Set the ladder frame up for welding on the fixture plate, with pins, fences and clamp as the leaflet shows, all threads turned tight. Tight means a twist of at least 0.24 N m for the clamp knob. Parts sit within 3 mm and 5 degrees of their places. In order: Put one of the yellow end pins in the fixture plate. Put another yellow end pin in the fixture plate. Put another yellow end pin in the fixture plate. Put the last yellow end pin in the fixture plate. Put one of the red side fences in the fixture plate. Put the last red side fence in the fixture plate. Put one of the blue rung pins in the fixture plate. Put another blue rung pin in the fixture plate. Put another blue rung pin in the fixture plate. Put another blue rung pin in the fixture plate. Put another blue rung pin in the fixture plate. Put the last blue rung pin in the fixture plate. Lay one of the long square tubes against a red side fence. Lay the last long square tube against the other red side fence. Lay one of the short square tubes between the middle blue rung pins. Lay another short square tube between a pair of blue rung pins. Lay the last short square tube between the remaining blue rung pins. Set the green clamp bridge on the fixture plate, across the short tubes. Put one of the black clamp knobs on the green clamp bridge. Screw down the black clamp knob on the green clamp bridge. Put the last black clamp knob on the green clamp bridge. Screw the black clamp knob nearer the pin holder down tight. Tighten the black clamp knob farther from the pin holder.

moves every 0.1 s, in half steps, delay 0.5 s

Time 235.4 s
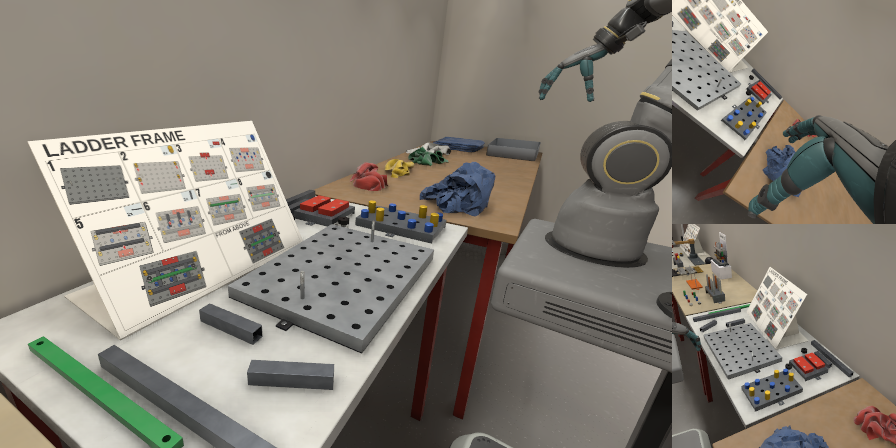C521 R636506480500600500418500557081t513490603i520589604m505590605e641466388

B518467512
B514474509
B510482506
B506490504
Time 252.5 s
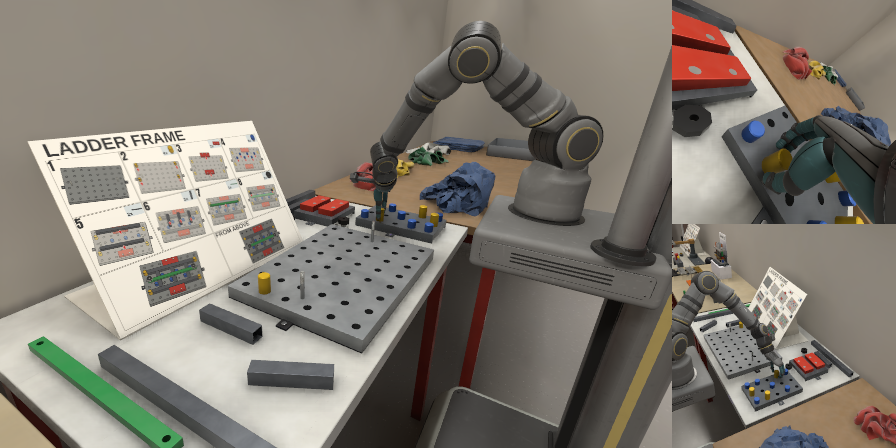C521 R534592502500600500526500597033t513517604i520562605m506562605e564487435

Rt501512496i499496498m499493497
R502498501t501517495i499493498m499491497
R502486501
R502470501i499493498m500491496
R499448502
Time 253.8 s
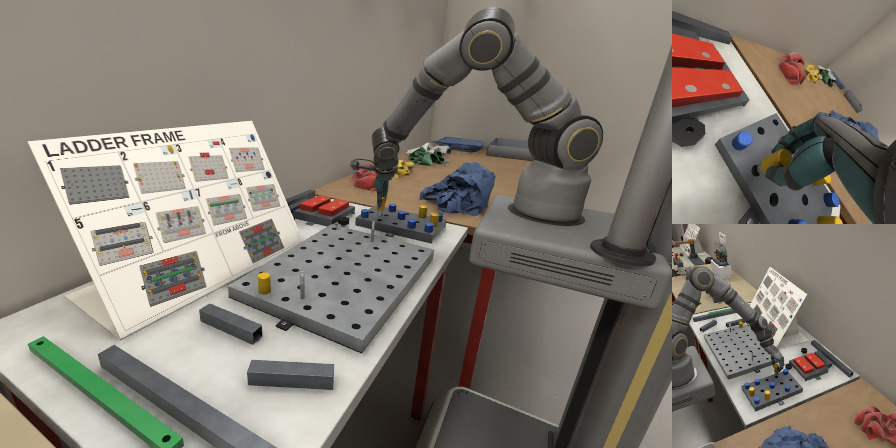C521 R534582501500600500524500597017t513524604i520553605m505554605e569481434

R441518429498458499500e491510484
R461526454498470499500e488512491
R477530475498480499500e485514495
R493522491e489512496
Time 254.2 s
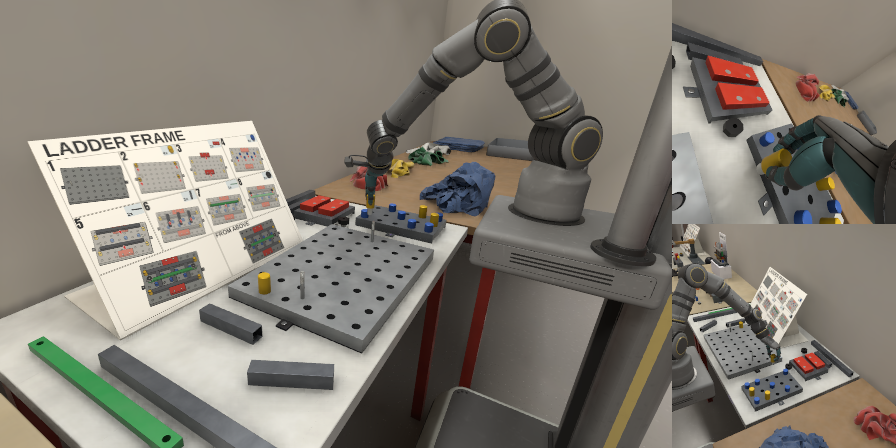C521 R524579489500600500503500600017t513524604i520553605m506554606e572478429

R497510497499496502500e494506498
hold
hold
hold
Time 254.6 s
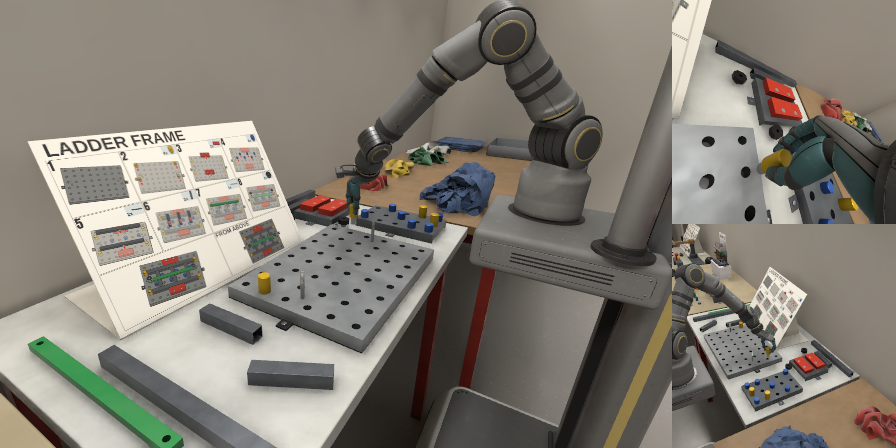C521 R513582476500600500478500598017t513524604i520553605m506554606e571480425

R499502502503500499500
R499506502505500498500
R499514502
R499520502t500515495
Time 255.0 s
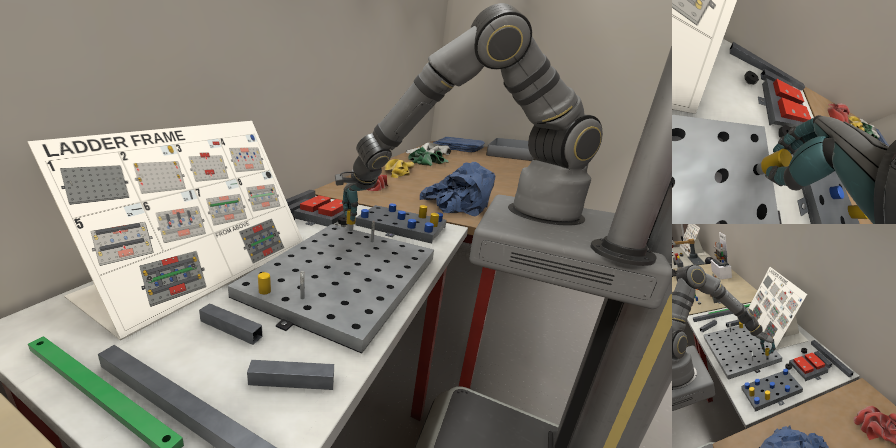C521 R512585474500600500474500597017t513524604i520553605m506554606e570482425

R501520503502500501500
R502514501
R502508501
hold
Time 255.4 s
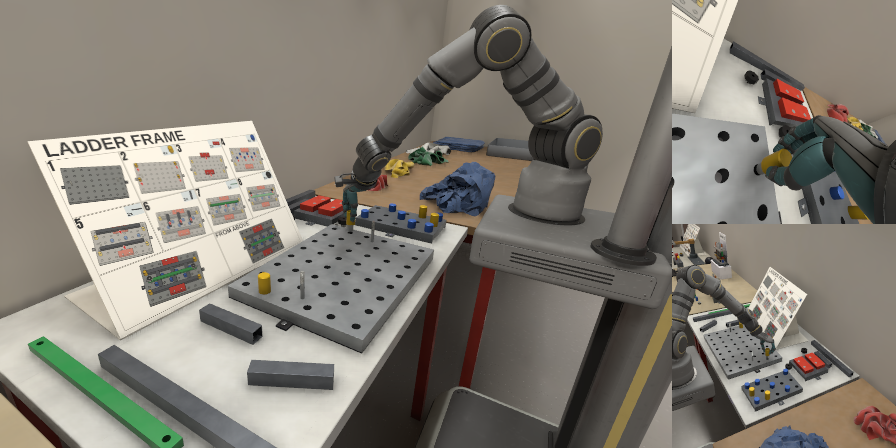C521 R511585474501600501474499596017t513524604i520553605m506554606e569482424

hold
hold
R501506503
R501514503
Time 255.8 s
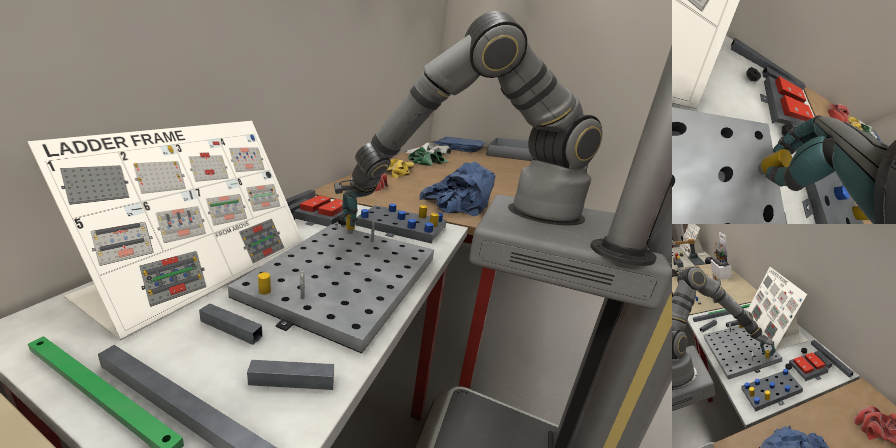C521 R511589474501600503474498596017t512524604i520553605m506554606e567485422

R501516503
R499514502t500511497i500496499m499493497
Rt500504499i500499499m500497499
Rt500499500i500501500m500501500
Rt500499500i500502500
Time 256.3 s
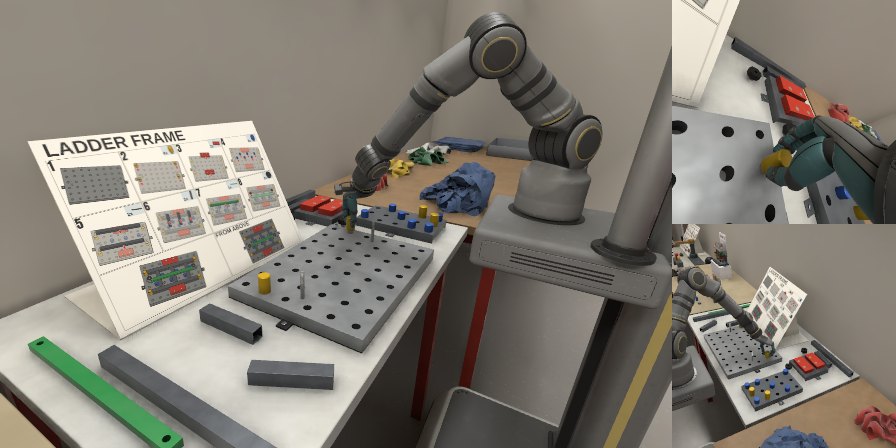C521 R511590474501600503474498596017t512524604i520553605m506554606e567485422

Rt500498500i500502500m500502500
Rt500498500i500503500m500503500
Rt500494500i500506500m500508499
R502500501t500493500i500507500m500508499
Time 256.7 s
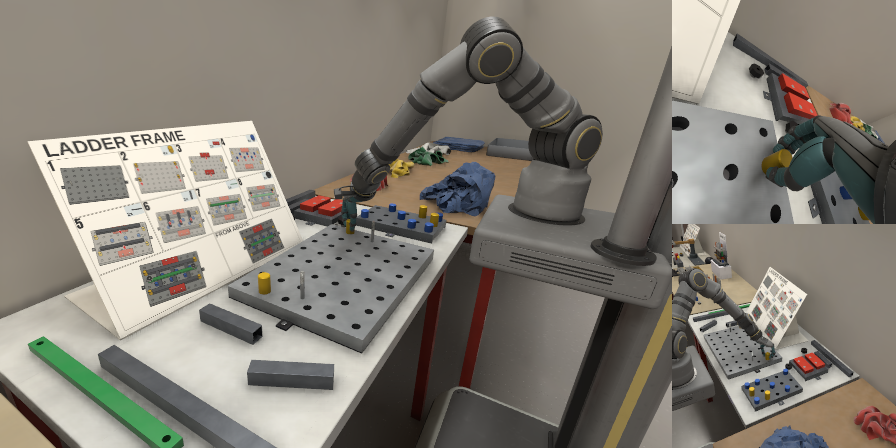C521 R511592474501600503474498596019t512523604i520553605m506554606e566487421

Rt501495500i500506500
Rm500502500
R501498503
R501488503
R501474503
R505448504500502500500
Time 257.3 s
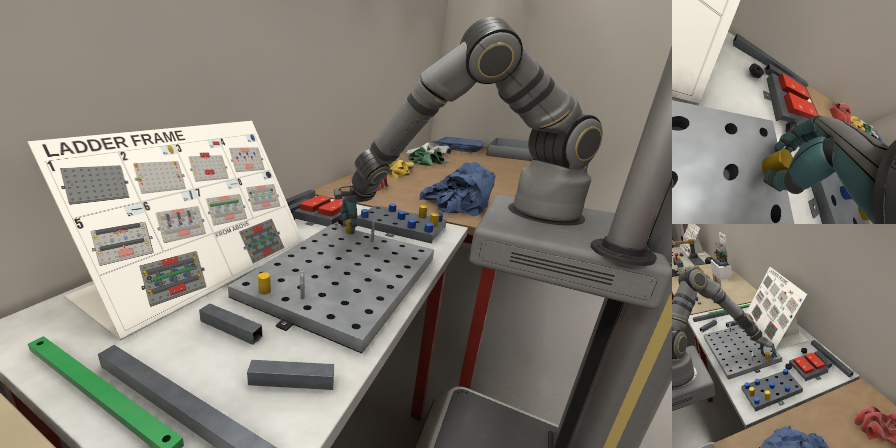C521 R511592474501600503474498596030t512517604i520559605m506561605e566487421

R513432511500506500500
R541440528500518500500
R572462548498530499500
R598484563498540499500
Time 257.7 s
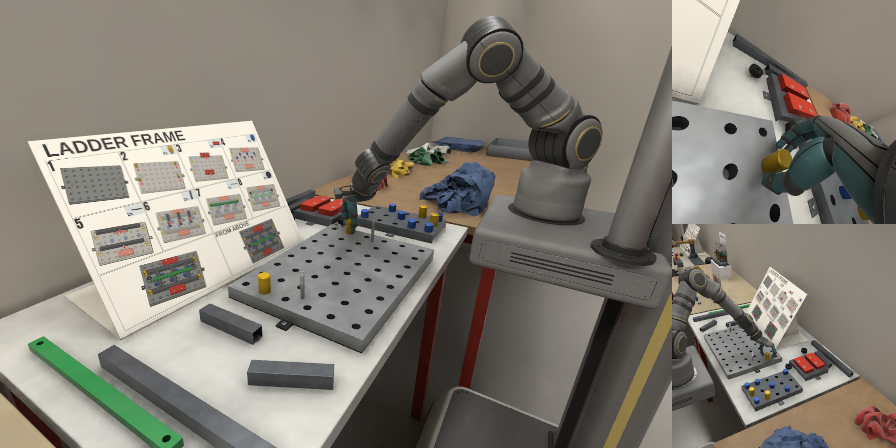C521 R512591474501600503474498596035t513515604i520563605m506563605e566487421

R610492572497542501500
R616496574499544502500
R617496575500544500500
R616496574498544499500
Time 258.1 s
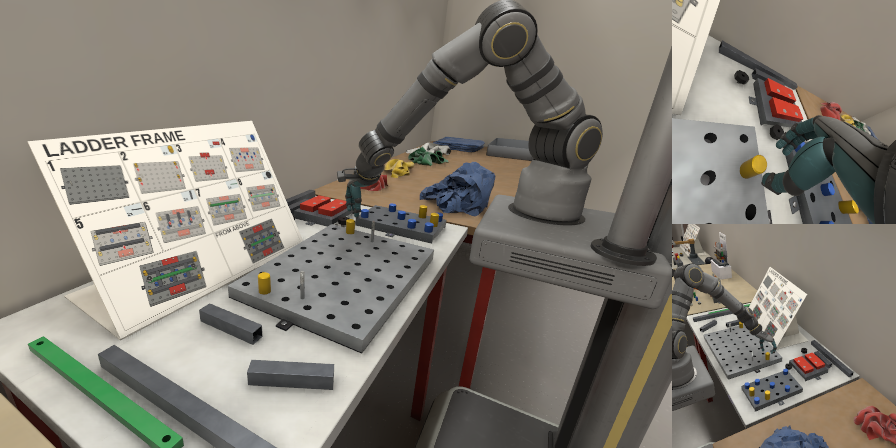C521 R515581477501600503480497598035t513515604i520563605m506563605e571480423

R616496574498542499500
R617496575498542499500
R616498574500542500500e508492541
R603504567500540500500
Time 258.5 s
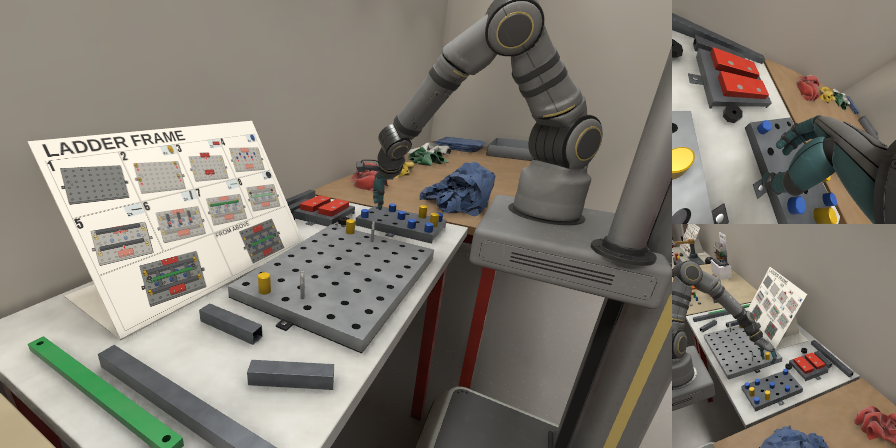C521 R534580489500600501505499600035t513515604i520563605m506563605e575476426

R584514556500536500500
R555524537500526500500
R531528520500516500500
R512520509500508500500
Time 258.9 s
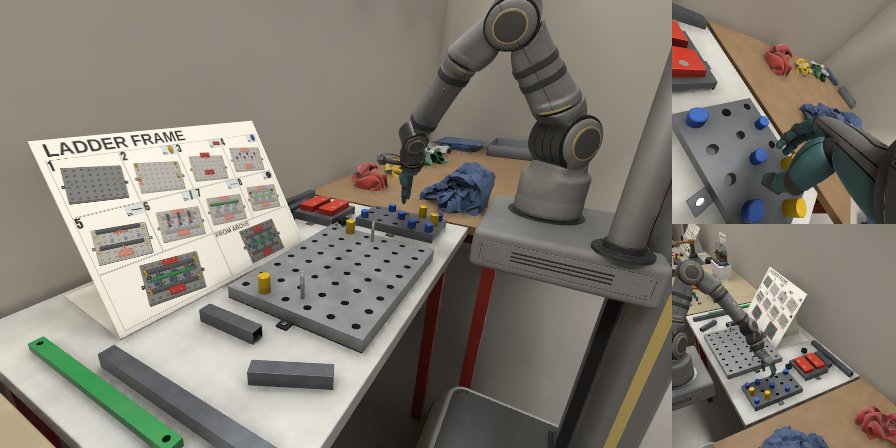C521 R554579501500600500530500596035t513515604i520563605m506563605e577474431

hold
hold
R500500500
hold
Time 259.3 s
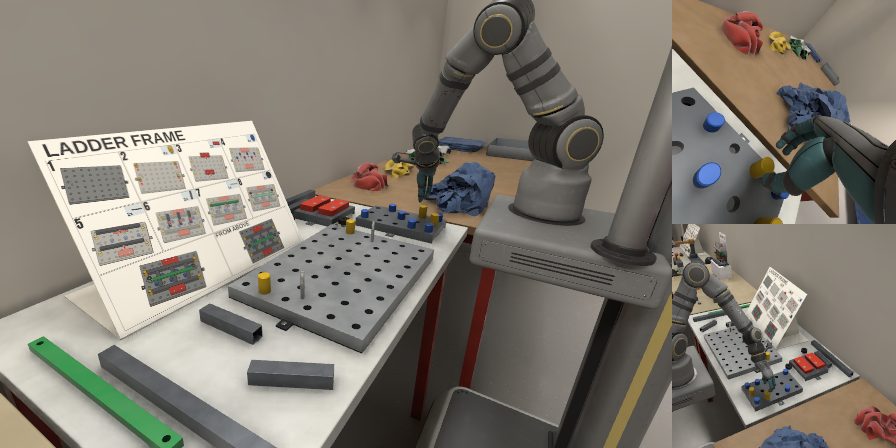C521 R568582510500600500548500588035t513515604i520563605m506563605e576475438

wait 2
R499508502
R499516502
R500532500
R500540500
R500540500
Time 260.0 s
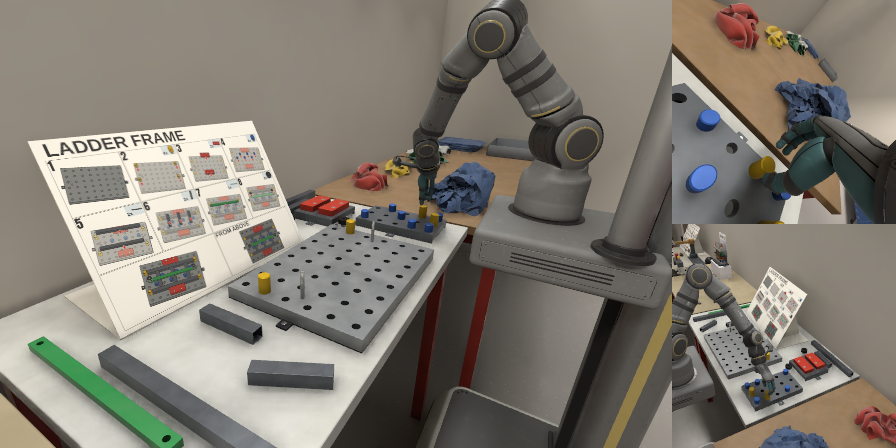C521 R569584511500600500550500587035t513515604i520563605m506563605e574476439

R501530503
R500518500
hold
hold
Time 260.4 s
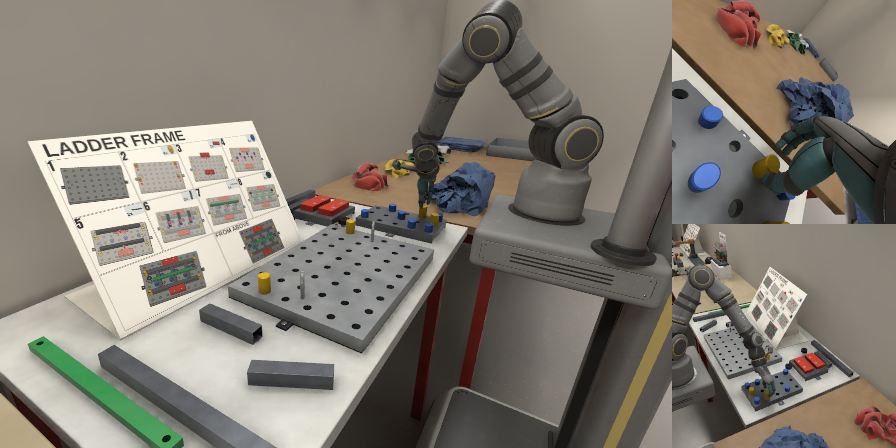C521 R569587511500600500550500587035t513515604i520563605m506563605e572478440

Rt500503500i500498500m500497500
Rt500509500i500492500m500491500
Rt500512500i500489500m500488500
Rt500511500i500489500m500489500
